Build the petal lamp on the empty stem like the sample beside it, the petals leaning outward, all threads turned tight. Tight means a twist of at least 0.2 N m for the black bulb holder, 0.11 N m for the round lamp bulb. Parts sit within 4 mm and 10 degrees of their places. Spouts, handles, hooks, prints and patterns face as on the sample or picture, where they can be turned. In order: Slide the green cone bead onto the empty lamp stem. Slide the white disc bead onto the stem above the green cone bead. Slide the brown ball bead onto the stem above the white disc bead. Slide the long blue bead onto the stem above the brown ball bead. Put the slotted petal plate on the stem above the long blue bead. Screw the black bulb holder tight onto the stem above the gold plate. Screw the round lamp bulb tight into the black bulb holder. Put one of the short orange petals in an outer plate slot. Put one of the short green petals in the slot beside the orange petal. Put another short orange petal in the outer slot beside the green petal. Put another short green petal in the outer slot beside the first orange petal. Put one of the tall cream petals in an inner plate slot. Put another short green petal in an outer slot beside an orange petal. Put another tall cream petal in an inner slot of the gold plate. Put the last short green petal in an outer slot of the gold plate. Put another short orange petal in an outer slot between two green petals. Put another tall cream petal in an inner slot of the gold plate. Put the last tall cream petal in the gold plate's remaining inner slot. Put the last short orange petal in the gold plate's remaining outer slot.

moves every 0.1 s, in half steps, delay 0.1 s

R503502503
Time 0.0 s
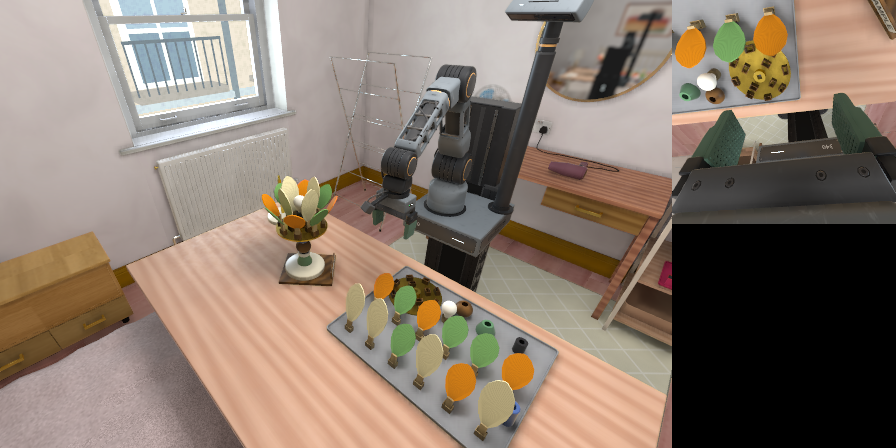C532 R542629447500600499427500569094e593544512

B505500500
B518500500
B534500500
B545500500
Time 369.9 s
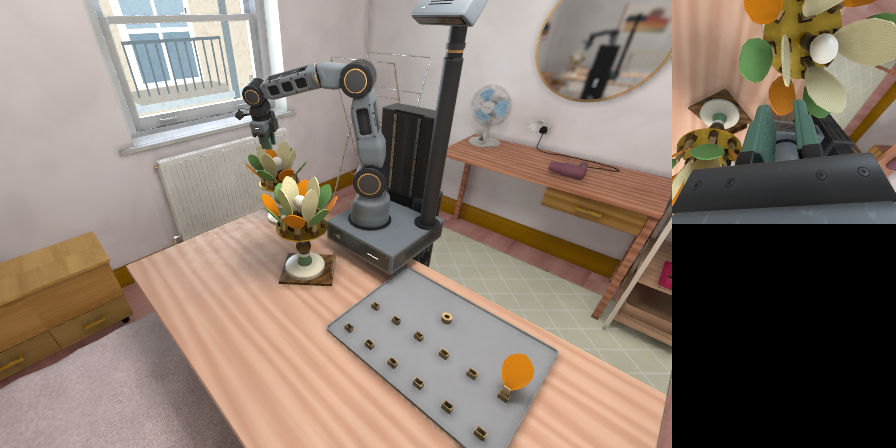C532 R443599540505597523525476594022e525539511

R559474417509482499500
R564486419507478498500
R568496421506476500500
R574502423506474500500
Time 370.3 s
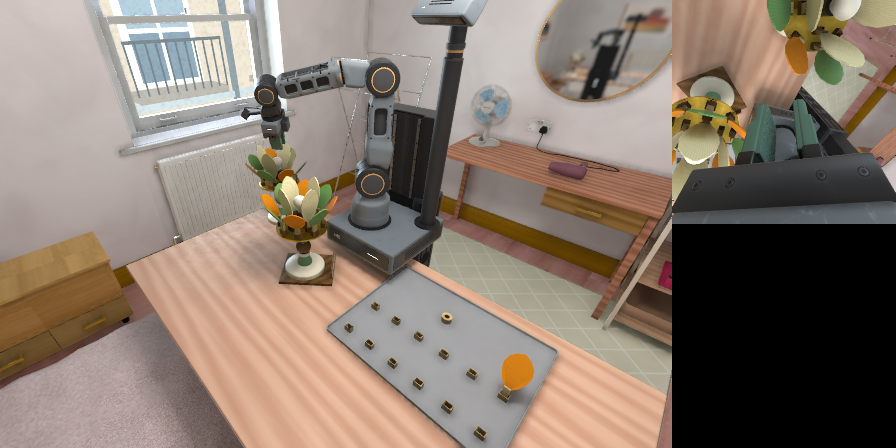C532 R456594522501595531511469594022e542540510

R575508426506472500500
R574512427504470500500
R576516428504470500500
R576518428504470501500
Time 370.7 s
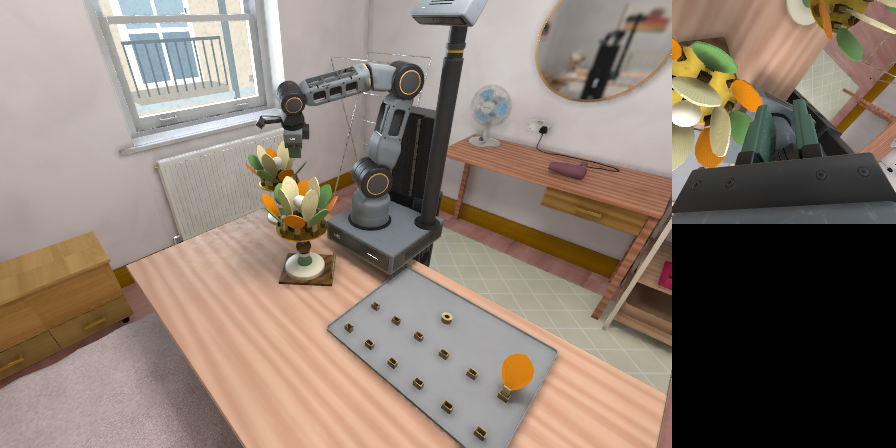C532 R473596505493593535491464593022e556544520

R576520428504470501500
R578522429503468499500
R577524431503468499500
R577524431503468499500
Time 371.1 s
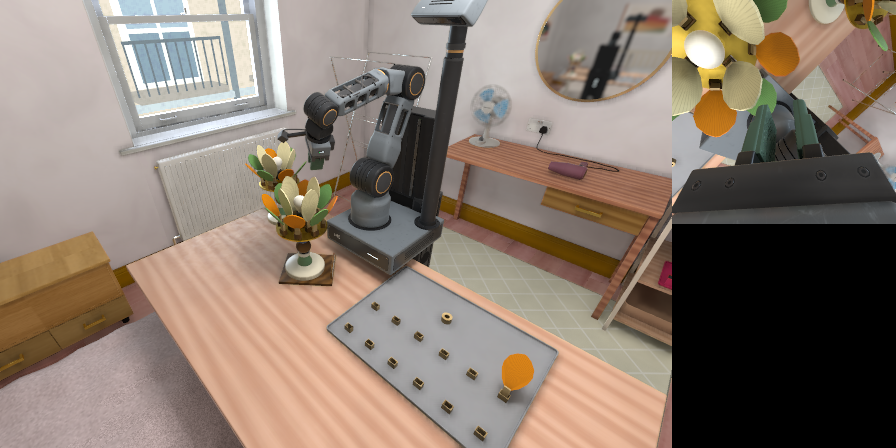C532 R490600490483592535470461587022e553547536

R578526429503468499500
R579528431504468500500
R579528431504468501500
R580528430502466501500
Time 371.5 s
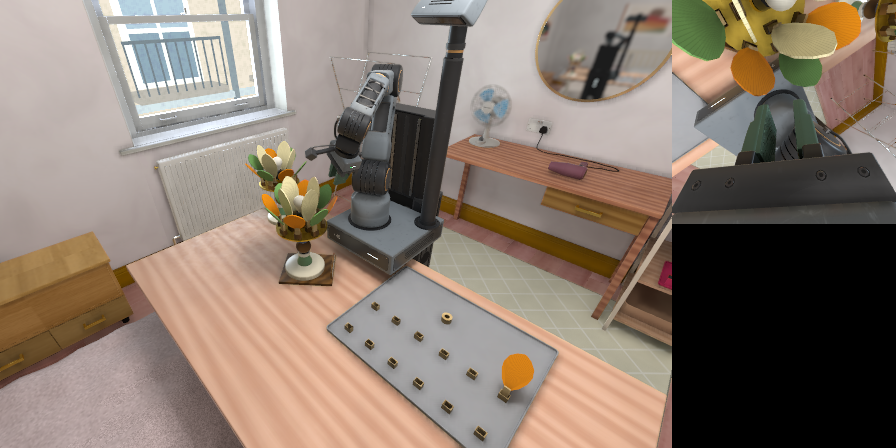C532 R507606475474590534451458576022e537545538

R580530430503466499500
R580530430503468499500
R578530429503468499500
R578532429502466501500
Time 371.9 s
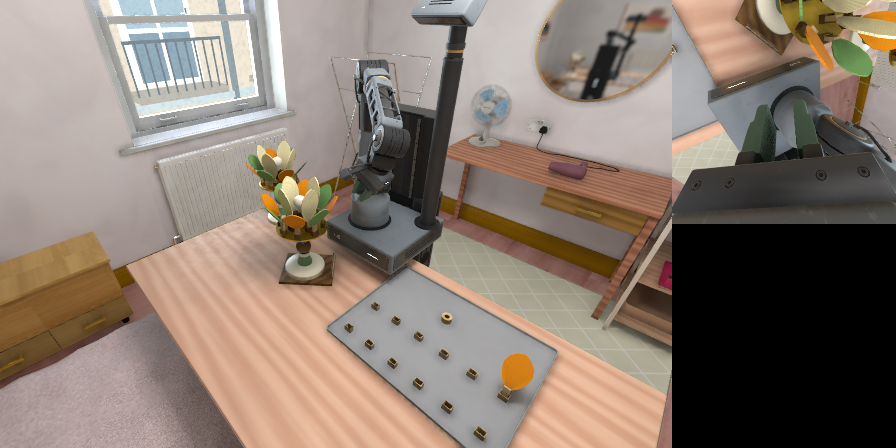C532 R524612460465589528434455560022e529540523

R578532429502466501500
R578532429502466501500
R579534427502466501500
R577534426502466501500
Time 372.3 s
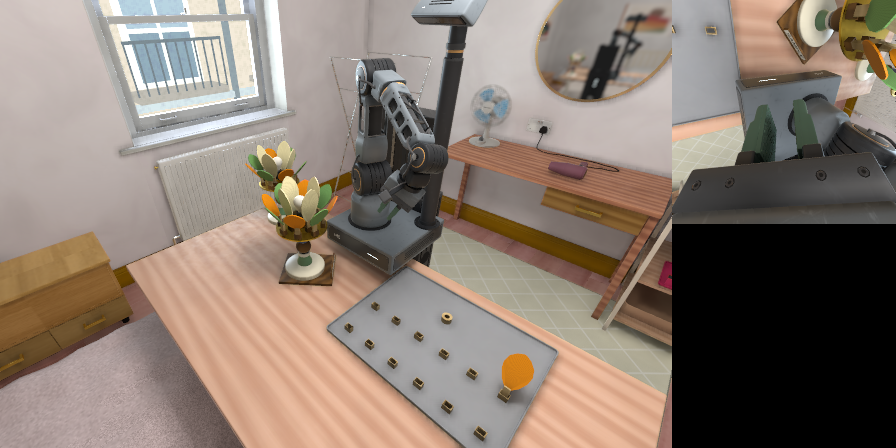C532 R541619445457588520422453541022e534539504

R577536426502464501500
R577536426501464503500
R575538426501464503500
R576540424501464503500
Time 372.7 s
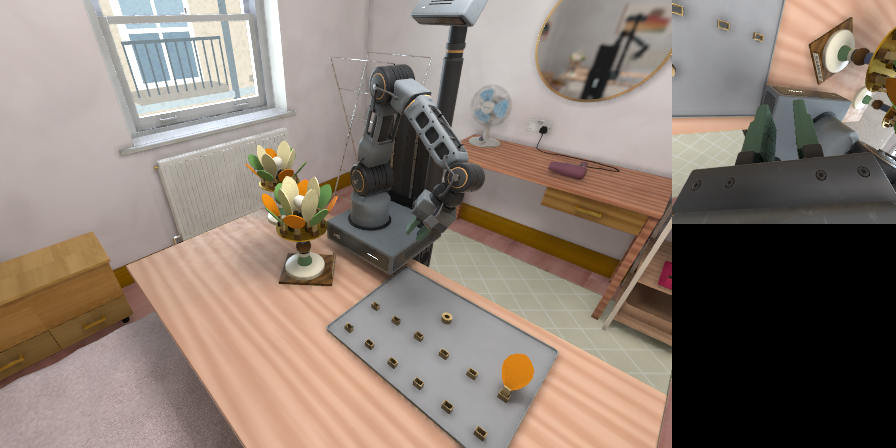C532 R557626429451587510415450519022e545544487

R576540424500464504500
R575540426499464504500
R573542425499464504500
R572544422499464504500
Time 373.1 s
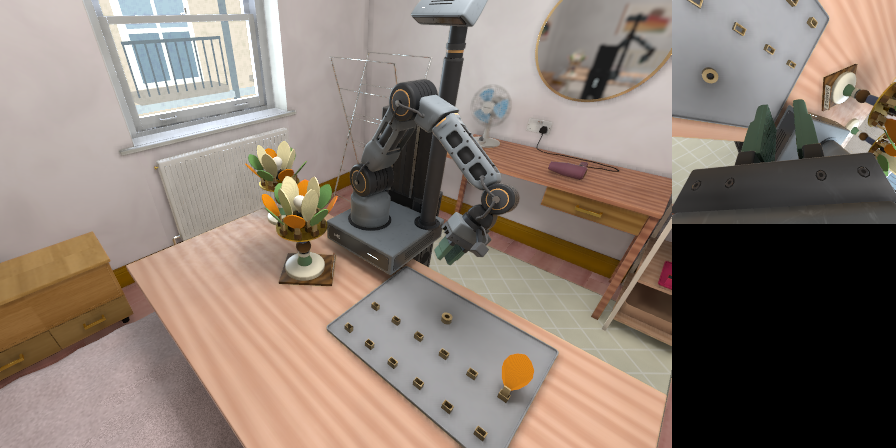C532 R574634413448585496415447496022e558552474

R570546422498462506500
R570546422498462506500
R570546422498462506500
R572548422496460505500
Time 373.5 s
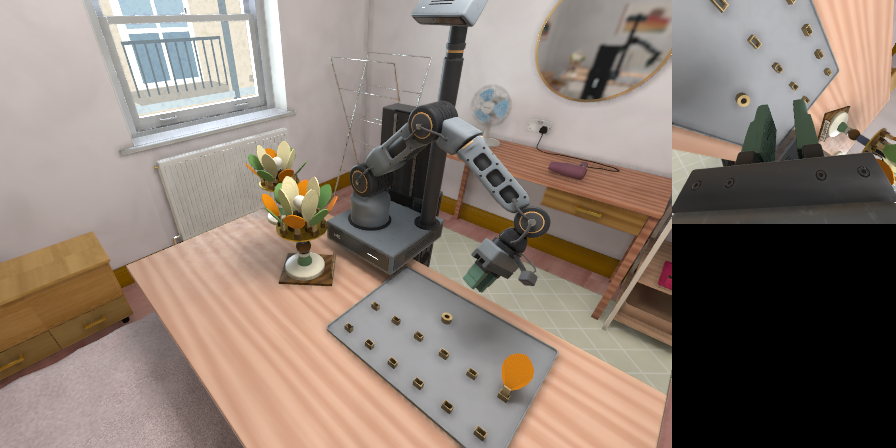C532 R589643397447583481422444474022e569566464

R572548422496460505500
R569548423499462504500
R568546427499464504500
R556542436497468503500
